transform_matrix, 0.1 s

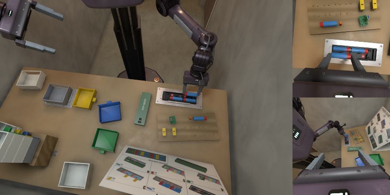R 299 -173 449, 1 81 -59, 97 -14 -19, 110. L 352 327 60, 31 -6 -95, -20 -98 0, 64. Base. Camera 692 113 806, -40 -3 -92, 4 100 -5
right matrix: 0.235 0.972 0.006 0.299 0.569 -0.143 0.810 -0.173 0.788 -0.187 -0.587 0.449; gripper: 0.110
left matrix: 0.930 -0.200 0.310 0.352 -0.190 -0.980 -0.062 0.327 0.316 -0.001 -0.949 0.060; gripper: 0.064
base: 0.000 0.000 0.000

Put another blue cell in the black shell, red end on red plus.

right matrix: 0.235 0.972 0.006 0.299 0.570 -0.143 0.809 -0.173 0.788 -0.186 -0.587 0.449
left matrix: 0.927 -0.206 0.312 0.353 -0.195 -0.978 -0.067 0.327 0.319 0.002 -0.948 0.060; gripper: 0.060
